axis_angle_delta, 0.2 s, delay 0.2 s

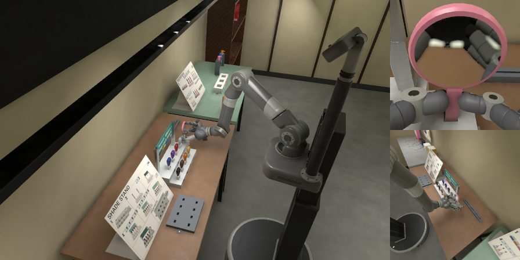R 734 -136 959, 93 6 -37, 7 -100 3, 9, tips 0 -19 158, 30 94 176, 0 13 160, -30 94 177. Base. Camera 76 1270 2100, 31 -75 -58, -92 -40 3

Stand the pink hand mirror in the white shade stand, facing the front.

position: 0.0 0.0 -0.5; rotation: -0.63 0.04 -0.77 0.1; gripper: 0.0; thumb: 0.0 0.9 -0.5; index: 0.0 0.0 0.0; middle: 0.0 -1.5 -0.7; ring: 0.0 0.0 -0.1
base: 0.0 0.0 0.0
